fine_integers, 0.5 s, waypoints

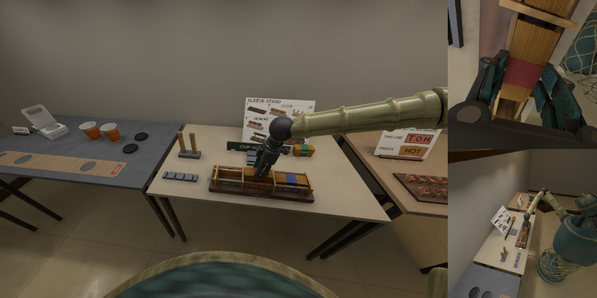R 589 -112 925, 0 18 -98, -100 4 1, 48. Base. Camera 134 7 1443, 75 7 -66, 9 -100 0
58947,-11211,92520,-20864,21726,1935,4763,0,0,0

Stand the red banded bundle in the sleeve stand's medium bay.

58936,-11225,90204,-20849,21721,1930,4288,1,0,-2
